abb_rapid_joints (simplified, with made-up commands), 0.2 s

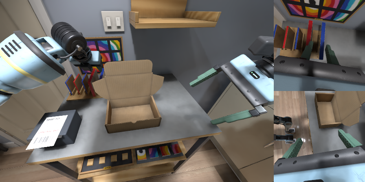R joints 119 79 -55 131 -62 74 -40, 401 -234 997, 24 59 -77, 95 2 31, 110. L joints 123 23 -69 79 -124 84 44, 721 126 961, 61 -6 -79, -11 -99 -2, 38. Torso joints 285. Base. Camera 235 -13 1195, 76 -12 -64, -15 -99 0
T_ROB_R: MoveAbsJ [119.4,78.7,-54.7,131.4,-62.1,74.1,-40.2], v10, fine, tool0;
T_ROB_R: g_MoveTo 110.0;
T_ROB_L: MoveAbsJ [123.2,23.0,-68.6,78.7,-123.6,83.9,44.0], v10, fine, tool0;
T_ROB_L: g_MoveTo 38.4;
Set_torso [284.7];
Set_base [0.0,0.0,0.0];

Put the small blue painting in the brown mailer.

T_ROB_R: MoveAbsJ [119.4,78.6,-54.7,131.4,-62.2,74.1,-40.0], v10, fine, tool0;
T_ROB_L: MoveAbsJ [122.8,18.4,-70.0,72.5,-126.7,83.0,48.0], v150, fine, tool0;
